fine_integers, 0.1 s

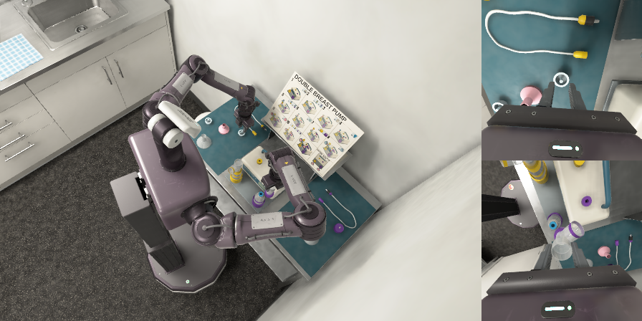R 428 -92 240, 0 0 -100, 100 3 0, 37. L 509 317 67, -1 0 -100, 19 -98 0, 28. Base. Camera -14 -451 1553, 26 36 -90, 89 -45 7
42849,-9245,23994,21908,22508,-77,3718,50855,31693,6684,31242,3030,-101,2830,0,0,0

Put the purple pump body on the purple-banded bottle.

41630,-8063,24438,18002,25733,-94,2765,50878,31676,6743,31246,2981,-85,2830,0,-2,-2
